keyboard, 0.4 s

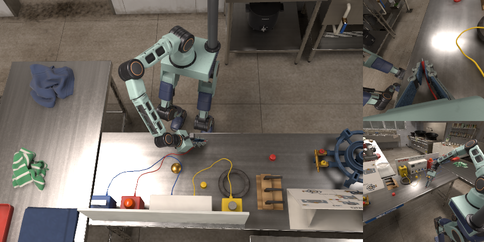R -18 1735 719, 62 74 26, 39 0 -92, 9. Base. Camera 1758, -6 90 44, 100 7 0

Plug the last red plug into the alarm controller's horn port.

> a4 r58 s5 e7 x9
